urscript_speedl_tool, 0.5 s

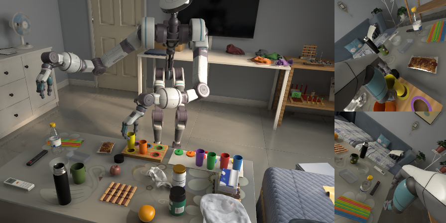R -778 613 1583, -1 100 -7, -20 -7 -98, 27, tips 21 25 153, 22 90 154, 9 54 93. L -213 825 1452, 0 100 0, 68 0 73, 45, tips 21 -24 153, 30 -90 154, 5 -88 154. Camera 967, 1 41 91, 100 -3 0

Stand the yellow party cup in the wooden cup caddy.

speedl(in_tool([0.000, 0.000, 0.000, 0.00, 0.00, 0.00]), a=5) # right
rq_move(198) # right
set_thumb([0.000, 0.000, 0.000]) # right
set_index([0.000, 0.000, 0.000]) # right
set_middle([0.000, 0.000, 0.000]) # right
speedl(in_tool([0.001, -0.001, 0.019, 0.00, 0.00, 0.00]), a=5) # left
rq_move(191) # left
set_thumb([0.000, 0.000, 0.000]) # left
set_index([0.000, 0.000, 0.000]) # left
set_middle([0.000, 0.000, 0.000]) # left
